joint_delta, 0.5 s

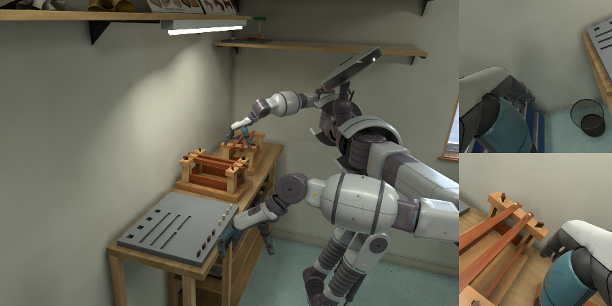R joints 109 105 -96 136 56 -63 57, 468 -503 236, 3 1 -100, 95 -31 3, 85, tips 22 -14 152, 22 130 153, 8 54 93. L joints 105 104 -88 131 72 -58 32, 478 496 266, 0 0 -100, -100 0 0, 119, tips 22 14 152, 30 -130 154, 6 -130 154. Torso joints 527. Base. Camera 563 1358 920, -2 -93 -37, -100 2 2

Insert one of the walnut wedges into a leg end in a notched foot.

R476385519500503510495478t500516502i500484502m500500500 L500501500501500500500500
